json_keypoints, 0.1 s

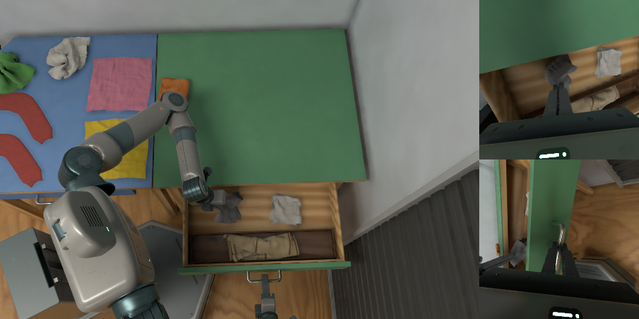R 440 -268 727, 35 71 -61, -26 -56 -79, 12. L 420 43 789, 28 -13 -95, 82 -49 31, 2. Base. Camera 298 -313 2357, 16 30 -94, 88 -47 1
{"right": {"points": [398.6, -353.1, 801.1, 444.1, -259.0, 740.0, 435.9, -276.6, 714.9]}, "left": {"points": [386.6, 59.5, 903.1, 428.8, 38.0, 792.3, 410.8, 48.7, 785.5]}, "base": [0.0, 0.0, 0.000]}

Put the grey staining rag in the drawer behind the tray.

{"right": {"points": [398.4, -353.4, 800.5, 443.3, -261.3, 736.6, 436.4, -275.7, 716.2]}, "left": {"points": [373.9, 63.9, 903.9, 412.3, 44.7, 791.3, 394.0, 55.6, 785.3]}}
